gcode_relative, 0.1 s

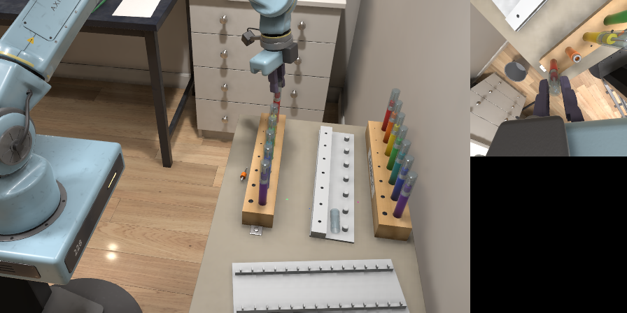R 518 358 141, 14 -8 -99, -46 -89 0, 17. Camera 546 -500 684, -11 74 -67, 99 15 1

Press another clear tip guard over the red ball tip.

G91 G1 X0.1 Y0.0 Z-2.9 A0.0 B0.0 C0.0 S0.0
